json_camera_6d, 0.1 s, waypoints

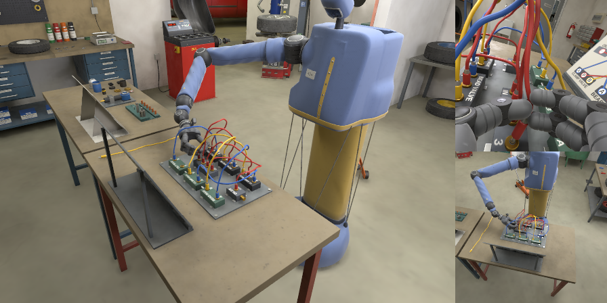R -133 4 1432, 39 69 -61, -85 2 -52, 0, tips 0 -10 158, 15 8 160, -15 7 159. Base. Camera 830, 1 -86 -51
{"arm": {"position": [-0.133, 0.004, 1.432], "rotation": [0.343, -0.728, -0.594, -0.854, 0.023, -0.521], "gripper": 0.000, "thumb": [0.000, -0.010, 0.158], "index": [0.015, 0.008, 0.160], "middle": [-0.015, 0.007, 0.159]}, "base": [0.000, 0.000, 0.000]}

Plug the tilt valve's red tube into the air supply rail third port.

{"arm": {"position": [-0.132, -0.002, 1.447], "rotation": [0.340, -0.727, -0.596, -0.855, 0.025, -0.519], "gripper": 0.000, "thumb": [0.000, 0.007, 0.145], "index": [0.015, -0.008, 0.150], "middle": [-0.015, -0.006, 0.150]}, "base": [0.000, 0.000, -0.001]}
